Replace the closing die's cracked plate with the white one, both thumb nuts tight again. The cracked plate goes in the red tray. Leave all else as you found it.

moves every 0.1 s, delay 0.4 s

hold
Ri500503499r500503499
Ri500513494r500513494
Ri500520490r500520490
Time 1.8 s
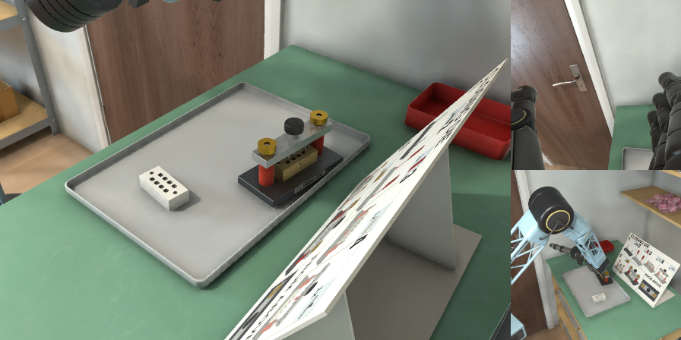C540 R478561456543507590584533457152t500408676i530590678m500590678r470590678e384462411

Ri500528482r500528482
Ri500522485r500522485
Ri500515489r500515489
Ri500508494r500508494
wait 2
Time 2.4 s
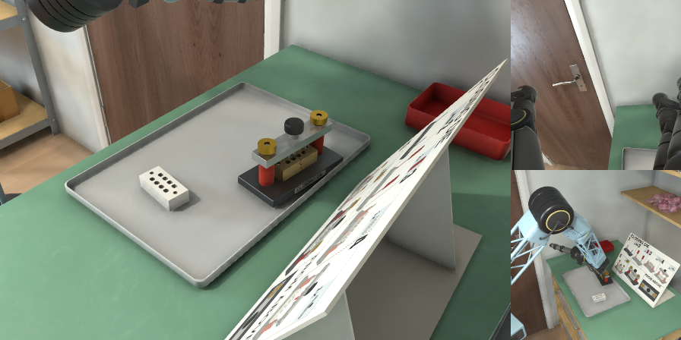C540 R478561456543507590584533457152t500407676i530613666m500590678r470613666e384463411

R504503497497500504500t500504500m500497500
R511507492494501511500t500507500m500493500
R520512487489503519500t500510500m500490500
R526517482485504526500t500511500m500489500
R529518480482506529500t500510499m500490499
R531518479481509528500t500508499m500490499
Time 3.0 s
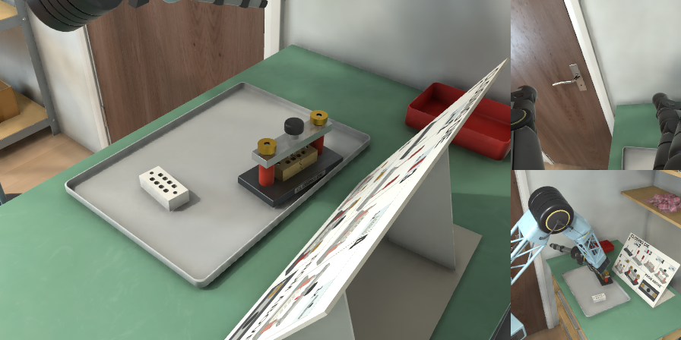C540 R479562456543509590583534457152t500408676i530623658m500590678r470623658e384462412

R530517480480511526500t500507499m500490499
R529518481480512524500t500506500m500489500
R528517482481512522500t500507500m500489500
R527517483481513521500t500507500m500488500
R526517484481514519500t500508500m500488500
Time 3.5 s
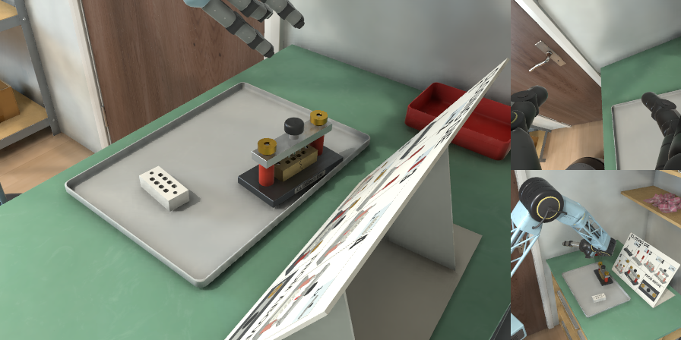C540 R492571446537549579558555439127t500423676i530623658m500573678r470623658e391457425

R526517485481514517500t500509500m500488500
R526517484481514516500t500509500m500488500
R525518484480515516500t500509500m500488500
R526521485479516514500t500509500m500488500
R526524486478516513500t500509500m500488500
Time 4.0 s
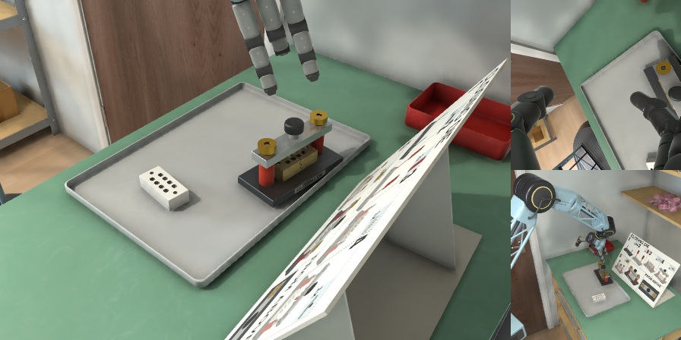C540 R506581435524583550518547414101t500432676i530623658m500556678r470623658e404459440

R522526487480514511500t500509500m500488500
R516526491485510507500t500510500m500490500
R509520495491506503500t500511500m500495500
R503510497t500512500m500497500
Rt500512500
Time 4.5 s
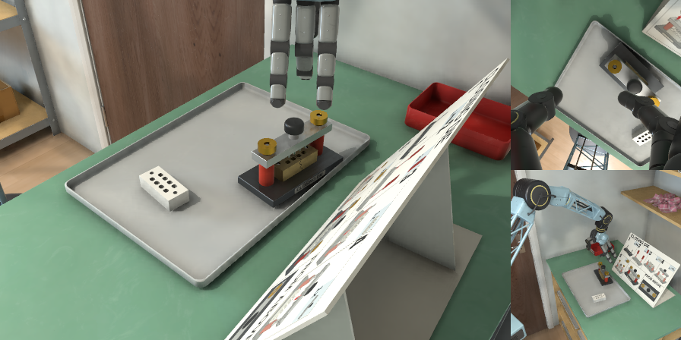C540 R520592426506599515481516403072t500444676i530623658m500539678r470623658e423469458

Rt500512500
R499500500t500503499i500501499m500495499r500501499
Rt500513497i500499501m500479494r500499501
Rt500502500i500502498m500500501r500501498
R499500500t500504501i500502498
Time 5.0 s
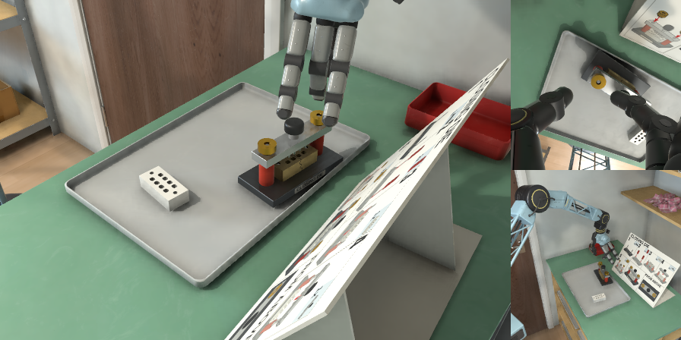C540 R525600422500600500471500404048t500458676i530623658m500530678r470623658e432478465

Rm500511503r500503497
Ri500503497r500505496
Rt500501500m500502500
hold
R500502499r500501499
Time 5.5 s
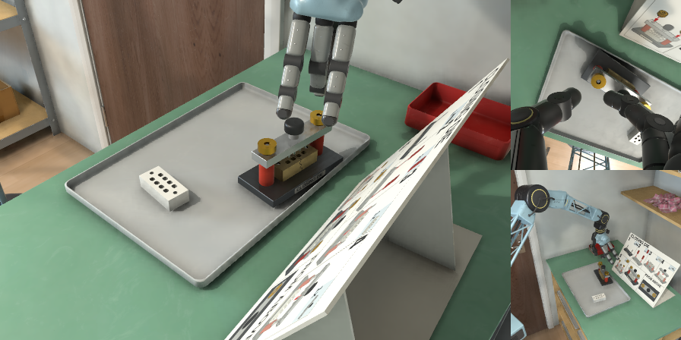C540 R524600422500600500471500404033t500468675i530623659m500524677r470621660e432477465

R499510498
R498519497500499501500
R498526498
R499527499500499500500
R499521500
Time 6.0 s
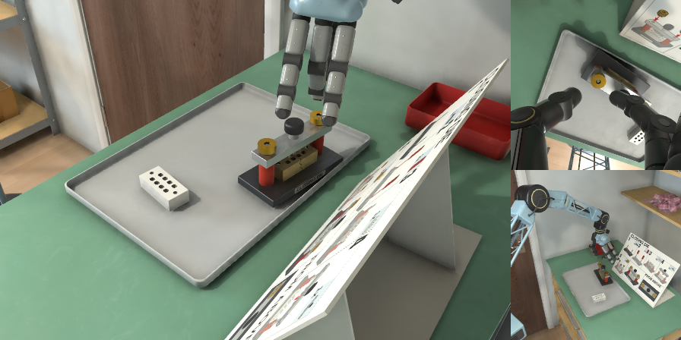C540 R524601422500600500471500404037t500469676i530622659m500529678r470625657e432477465

R500513500
R500507500
hold
hold
R500502500
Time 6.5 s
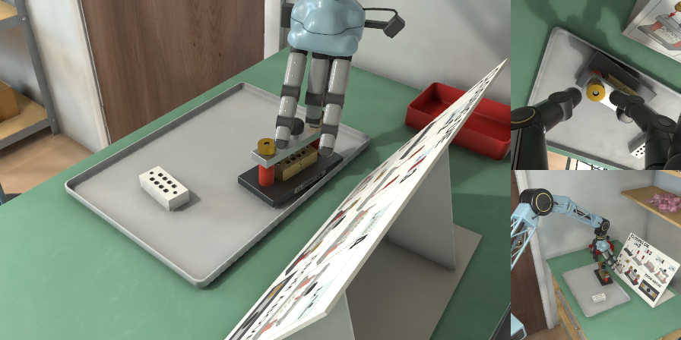C540 R524613421499600500472500404037t500469676i530622659m500529678r470625657e436483464

R500504500
R500504500
Rm500502501
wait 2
R500499500t500504500i500502498m500499501
R499495499501499500500t500508500m500495501
R500496499t500511500m500491501
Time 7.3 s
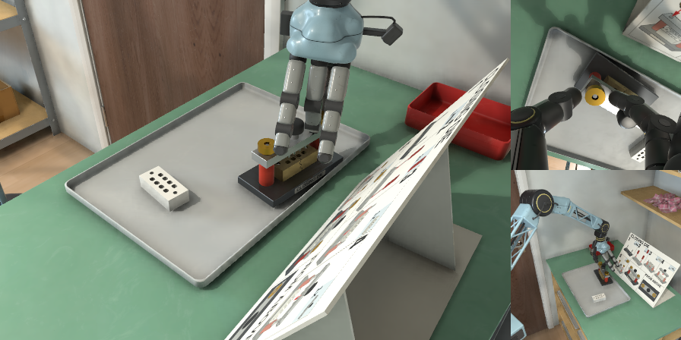C540 R524615421500600499472499404036t500469676i530622659m500528677r470625657e436484464

R501498500500498500500t500504500m500496500
Rt500503498i500502498m500495498r500498502
R501501500500499500500t500507497i500499501m500489495r500494505
Rt500512495i500495504m500481492r500493506
R500500500500496500500t500512495i500492506r500492506
R500500500500484500500t500514495i500492506m500481493r500492506
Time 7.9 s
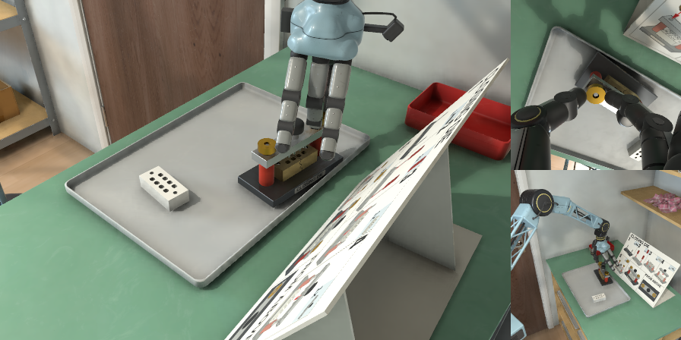C540 R524613421500600500474500403024t500475676i530621660m500523679r470625657e436483464

R500500499500471500500i500492506r500492506
R500499499501461500500t500513496i500492505r500492505
R500500500501456500500r500492505
R500500500501454500500i500497502m500481493r500492505
R500500500501453500500i500495503r500492505
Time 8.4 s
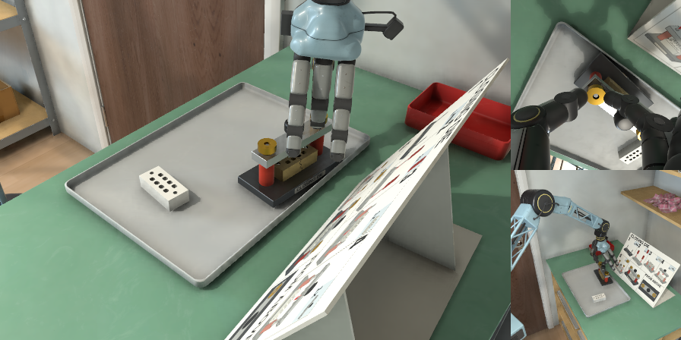C540 R524614421500600500491500400021t500477675i530613667m500521677r470615665e436483462

R500500500501453500500i500494503r500492505
R500500501500453500500i500497502r500494503
R500500501500454500500i500498501r500496502
R500500501501454500500i500497501
R500500501501453500500i500499500r500497501
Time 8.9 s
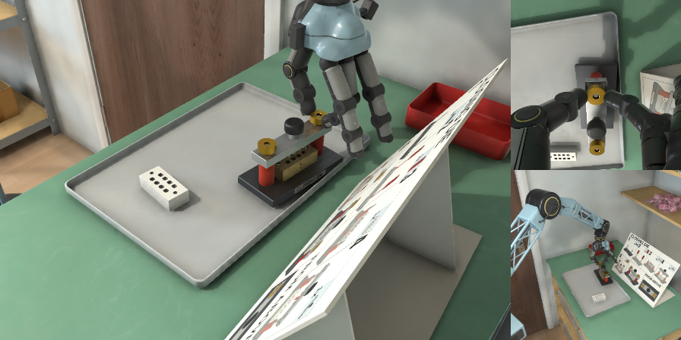C540 R524614421500600500568500427020t500477675i530605672m500521677r470603673e433482453

R500500501501456500500i500498500
R499500501500473501500i500497501
hold
Ri500496502m500480492r500499500
R499500501501501500500
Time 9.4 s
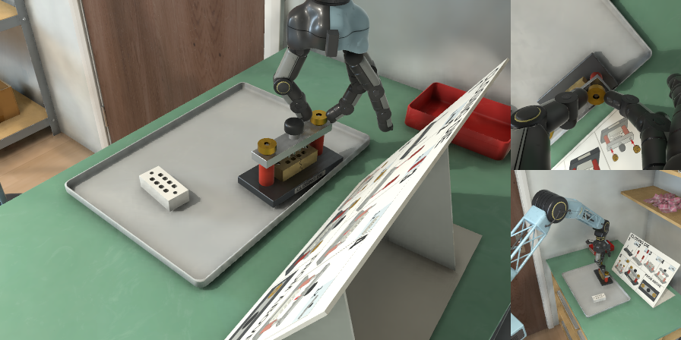C540 R524613421500600500600500507020t500477675i530600674m500521677r470597676e429482443

hold
hold
Rt500509497m500485495
R499500501500504500500t500503499m500495498
R500498501500518500500t500499500m500501500
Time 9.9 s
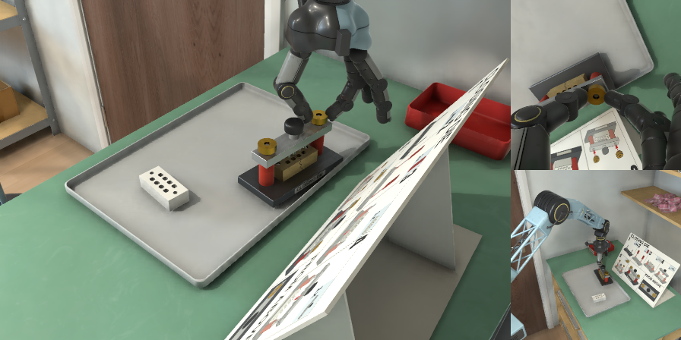C540 R524613421500600500597500522020t500477675i530595676m500521677r470594676e429482440

R500496500500534500500
R500496500499543500500t500499500
R500497500499546500500t500499500m500501500
R500498500500547500500t500498500m500502500
R500499499500547500500
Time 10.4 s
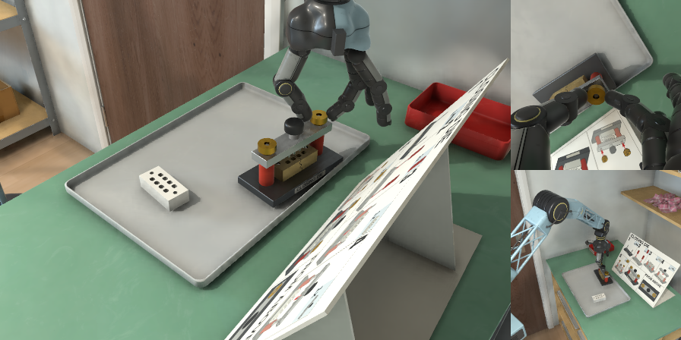C540 R524613421500600500600500505022t500476675i530595676m500522678r470594676e429482441

R500500499499547500500t500498500i500514493r500513493
R500501500499547500500t500498500i500519489m500501500r500517491
R500501501499546499500i500519489r500521488
R499502500499546499500i500515490r500518488
R499503500500546500500t500499500i500512491r500513491
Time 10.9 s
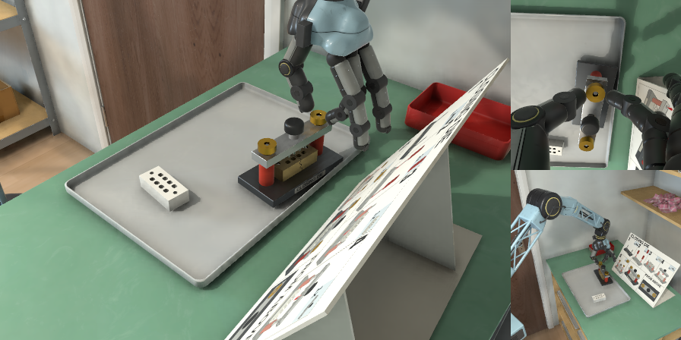C540 R524612421500600500568501426026t500475675i530595676m500524678r470594676e432481451

R500504500500543500500r500509493
R501503499499527500500i500505496m500501500
R500501500i500504497
R500500500500501500500
hold
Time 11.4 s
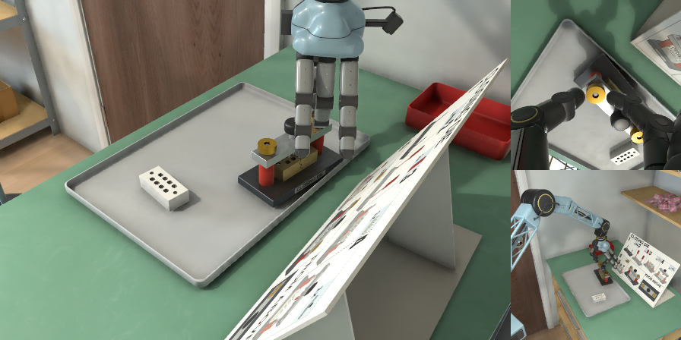C540 R524613421500600500487500401029t500473675i530620661m500525678r470621660e435482461

Rt500501500m500499500
R500499501500499500500t500499500m500496500
Rm500492500
R500500501500499500500m500496500
R500500500500496500500m500501500
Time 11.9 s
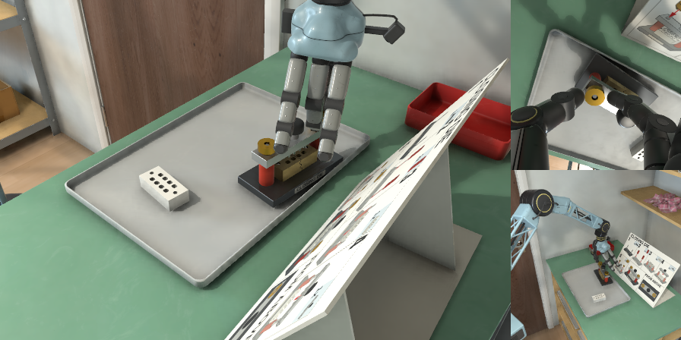C540 R524614421500600500471500404030t500472676i530624658m500526678r470624657e436484464

R500501501500482500500t500504499i500500499m500495498r500499501
R500501500500467500500t500509497i500497503m500487495r500496504
R500500499501458500500t500514496i500493506m500479492r500492507
R500500500501455500500t500512496i500492506m500480492r500491507
R500499501500454500500t500512497i500491507m500481493r500492506
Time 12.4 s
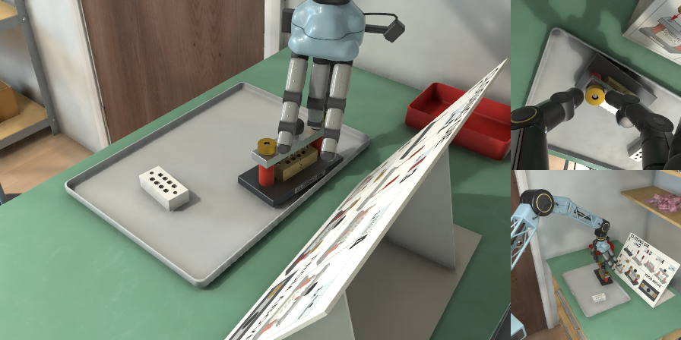C540 R524614421500600500477500403028t500472676i530624658m500523678r470624657e436483464

R500499501500453500500i500492505m500481493r500492506
R500500500501453501500i500493505r500492505
R500500500501454501500t500511496m500480492r500492505
R499500500501454500500i500493504r500493504
R499500500501453500500i500497502r500493504
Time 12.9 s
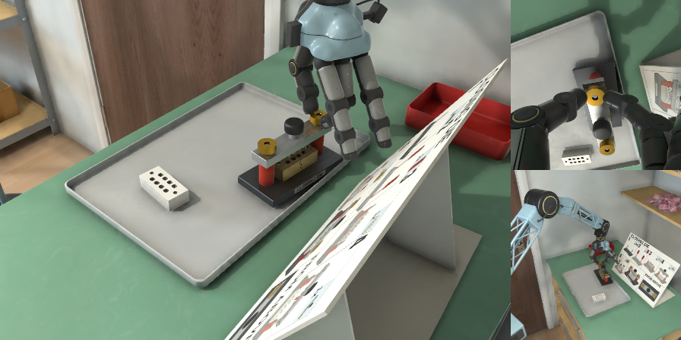C540 R524614421500600499555499416020t500476675i530613667m500520677r470614666e433482455

R499500500501453500500i500498501r500493504
R499500500501457500500i500497501r500494503
R499500500500474500500i500498501r500496502
R500500500500491500500i500497501r500497501
Ri500496502r500497501
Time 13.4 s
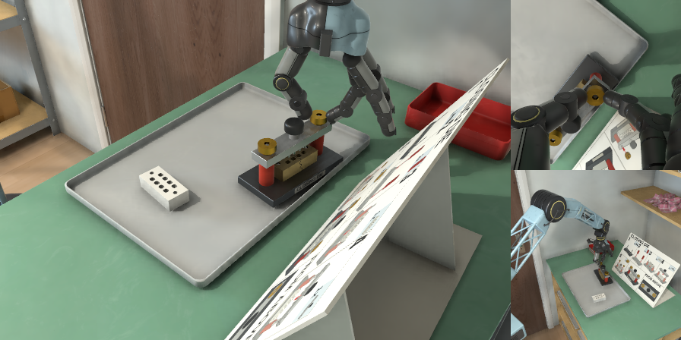C540 R524614421500600500600500490020t500476675i530605672m500520677r470603672e430482445

hold
Rt500509497m500485494r500498501
Rt500503499i500501499m500495498r500501500
R499499500500504500500t500499500i500503499m500501500
R499497500500518500500
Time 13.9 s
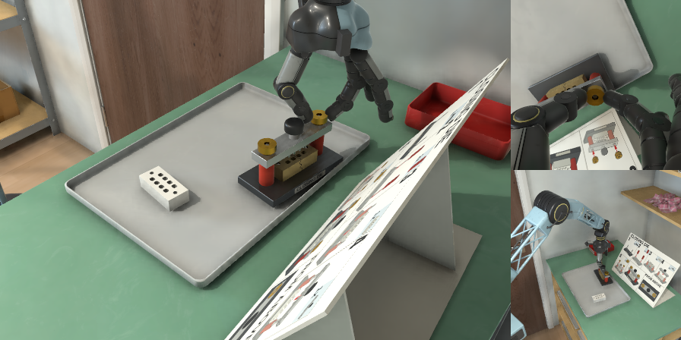C540 R524614421500600500597500523020t500476675i530600674m500520677r470597675e429482440

R500495500500533500500t500499500
R500495500499542500500t500498500m500499500
R500497500499546500500m500500499
R500498501500547500500t500499500
R500499500500546500500i500502498m500501500r500504498
R500499500499546500500i500510493m500502501r500515491
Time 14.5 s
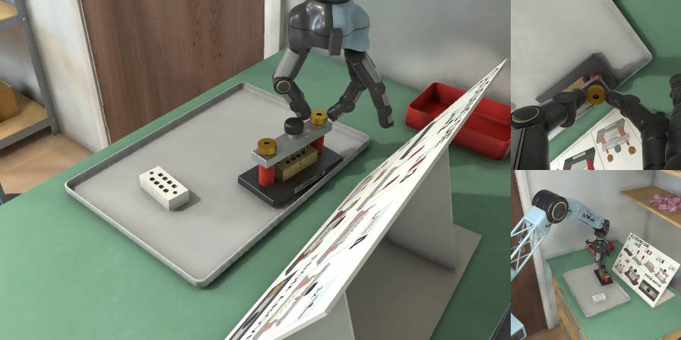C540 R524613421500600500600500497024t500475675i530602674m500523678r470597676e429482443

R500501500499547500500t500499501i500512492m500503501r500520487
R500501500499547500500i500516489r500519487
R500502499499546500500i500514490r500514490
R500503500499546499500t500499500i500510492r500509493
R500505501499543499500i500506495
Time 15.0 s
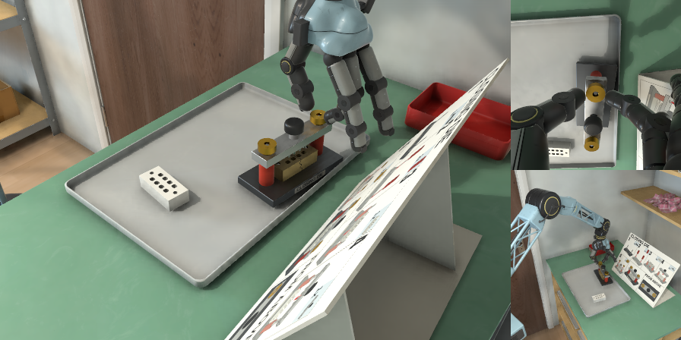C540 R524612421500600500561500421026t500474675i530604672m500523677r470601673e432481453

R500503500500527500500i500503497r500502498
hold
R500500500500501500500r500503497
hold
Rr500504497
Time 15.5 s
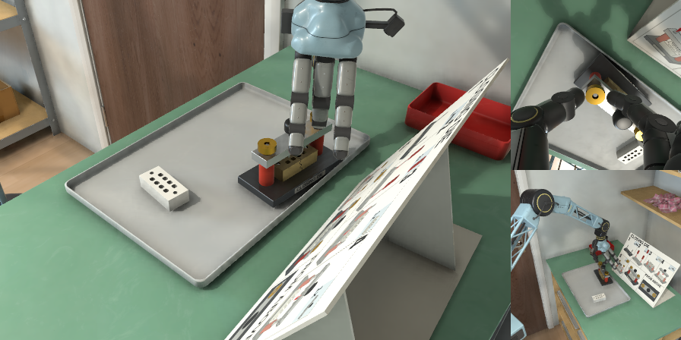C540 R524613421500600500479500402029t500473676i530623659m500525678r470623659e436483464

Rr500504496
Rr500503497
R500499500r500501499
hold
R500499500
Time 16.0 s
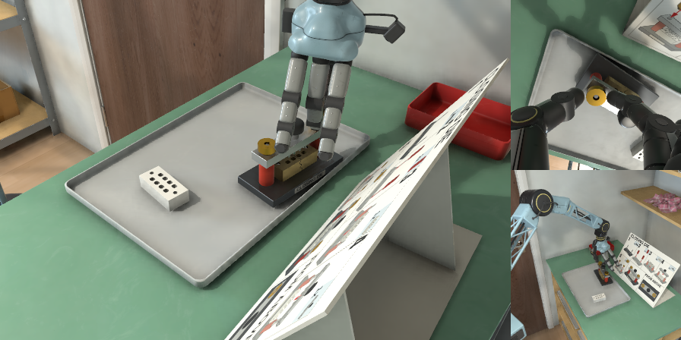C540 R524614421500600500471500404029t500472676i530624657m500525678r470622659e436484464

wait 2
R500500500500499500500t500501500m500499500
Rt500505500m500496500
R499500500500499500500
R499500500500496500500m500496500
R500500500500483500500t500501500m500499500
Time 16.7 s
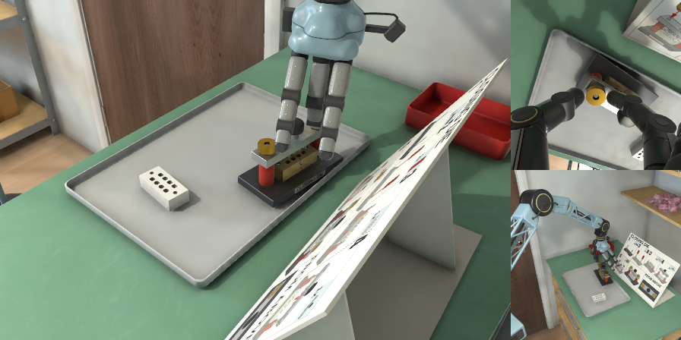C540 R524613421500600500471500404029t500472676i530624657m500525678r470625657e436484464

R500501500500468500500t500505498i500497503m500491497r500497503
R500501499500458500500t500510496i500493506m500483493r500493506
R500500499501454500500t500514495i500493506m500477491r500493506
R500500500501453500500i500492506m500479492r500493506
R500500500501454500500i500492506r500492506
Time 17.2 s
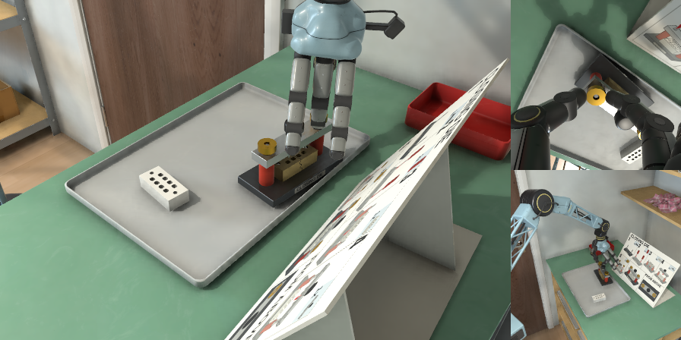C540 R524613421500600500489500401025t500475676i530624657m500523678r470625657e436483463

R500500500500454500500i500492506r500492506
R500500500500453500500i500492505r500492506
R500500500501453500500i500492505r500492505
R500500500501454501500i500492505
R500500500500454500500i500492505r500497502
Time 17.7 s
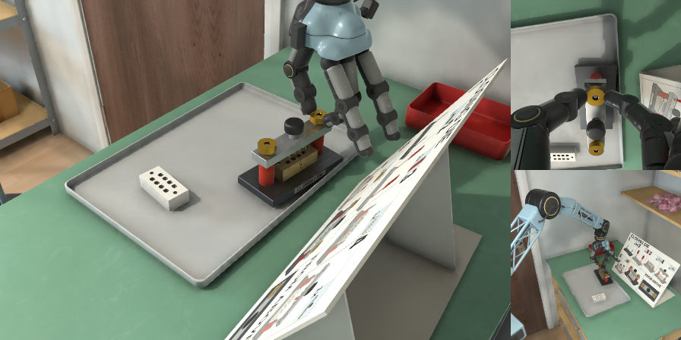C540 R524614421500600500569500427021t500476675i530614666m500521677r470615665e433482453

R500500500500457500500i500492504r500496502
R500500500501473500500
Rr500497501
R500500500500499500500i500496501r500497501
Rt500514495r500496502
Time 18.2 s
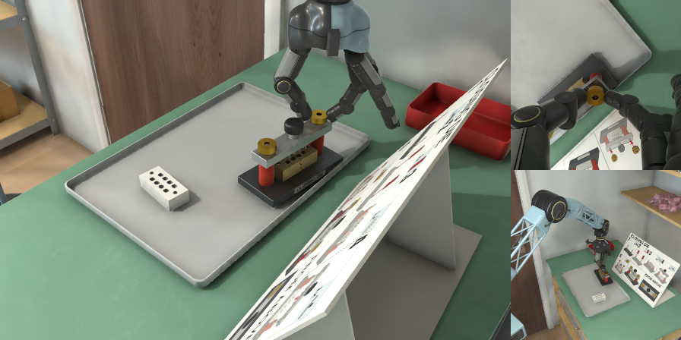C540 R524613421500600500600500507021t500476675i530602673m500521677r470606671e430482443

Rt500510497i500498501m500485495
Rt500503499i500502500m500495499r500501500
R500499499500504500500t500499500i500503499m500501500r500503499
R500497499500518500500
R500496500500533500500t500499500r500501499
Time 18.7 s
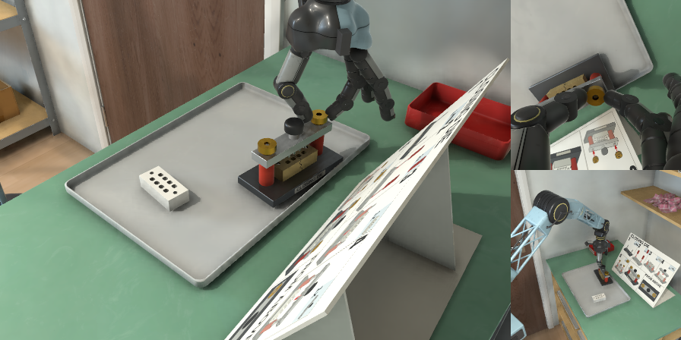C540 R524613421500600500597500523021t500476675i530594676m500521677r470600674e429482440

R500495501500542500500t500499500m500501500
R500497500499546500500t500498500
R500498500499547500500i500502499m500502500r500502499
R500499501499547499500i500514492m500502500r500512493
R500499500499546499500t500499500i500519489m500502500r500516489
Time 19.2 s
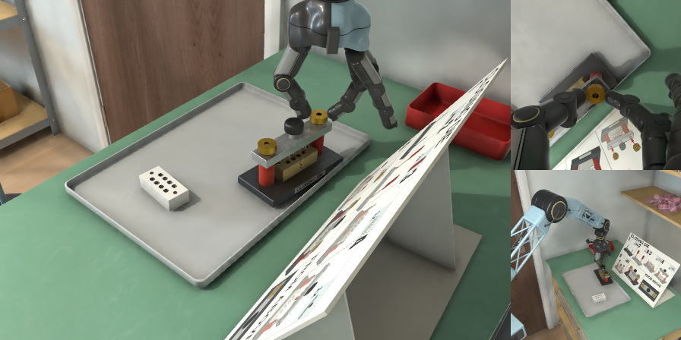C540 R524612421500600500599500489024t500475676i530597675m500522678r470602674e429482443

R500500500500546500500t500499500i500519488r500514490
R500502500500547500500i500514489r500511491e505503514
R500503499499547500500i500509492r500508493
R499503500499546500500i500506495r500506495
R500504501500543500500i500504497
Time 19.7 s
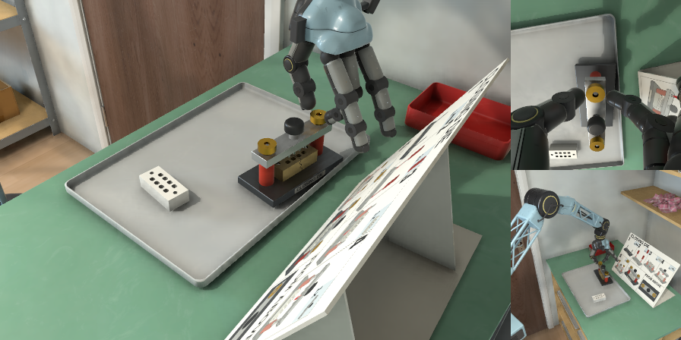C540 R524611421500600500554500416028t500473676i530612667m500525678r470613666e432481454

R500503500500527500500
hold
hold
hold
Rt500501500m500499500
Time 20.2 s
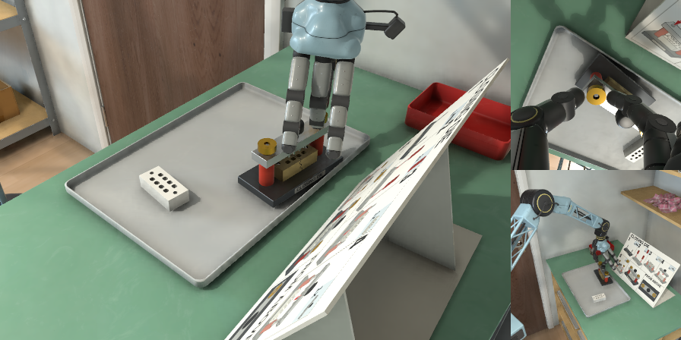C540 R524613421500600501474500404029t500473676i530624657m500525678r470624657e436483463

Rt500504500m500496500
R499500500500499500500
R500500500500496500500t500504500m500496500
R500501500500482500500t500502499m500497499
R500501500500467500500t500507498i500495504m500488496r500495504
R499501500500458500500t500512496i500493506m500481493r500493506
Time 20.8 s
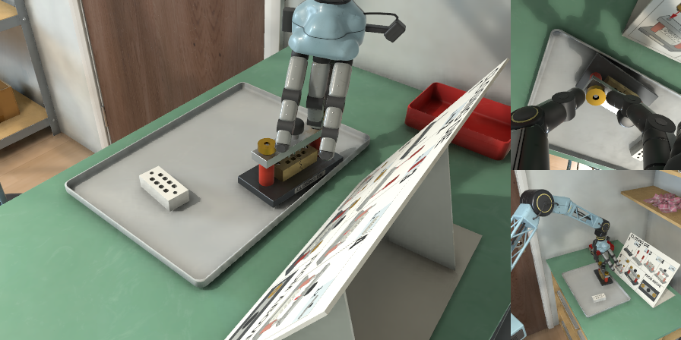C540 R524613421500600500472500404026t500474676i530625657m500524678r470624657e436483463

R500500500501455500500t500513495i500493506m500480492r500492506
R500500500501454500500t500514495i500492506m500479492r500492506
R499500500500453500500i500492506r500492506
R499499500500453500500i500492506r500492505
R500500500501453500500i500492505r500492505
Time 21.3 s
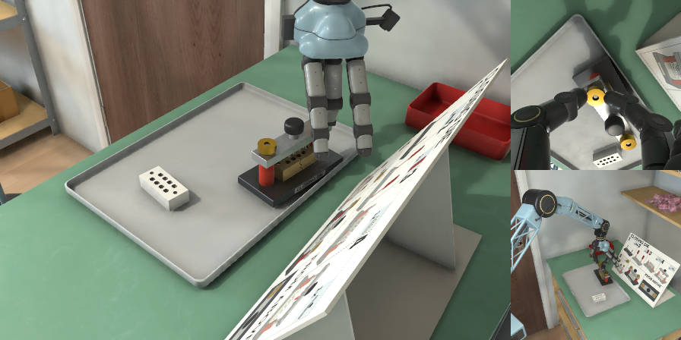C540 R524614421500600500523500403021t500477675i530620661m500521677r470620661e435482459

R500500499501454500500i500492505r500492505
R500500499500454500500i500492505r500492505
R500500500500453501500i500492504r500492505
R500500500501457501500r500491504
R500500499501473500500
